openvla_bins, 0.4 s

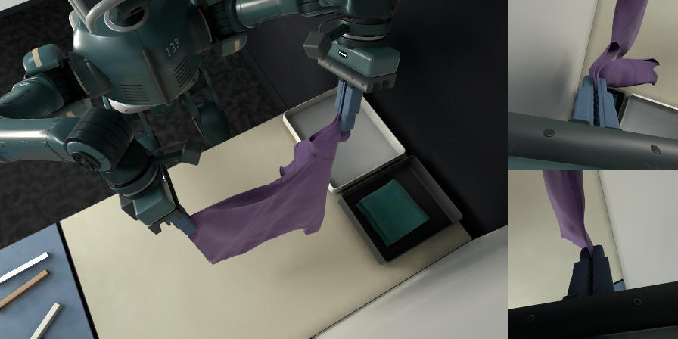R -108 88 595, 38 60 71, 38 59 -71, 3. L 138 -75 564, -1 80 60, -44 -55 71, 3. Base. Camera 1807, -2 -40 -92

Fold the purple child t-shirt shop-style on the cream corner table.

128 129 125 125 126 129 0 130 129 127 128 127 125 1 128 128 128
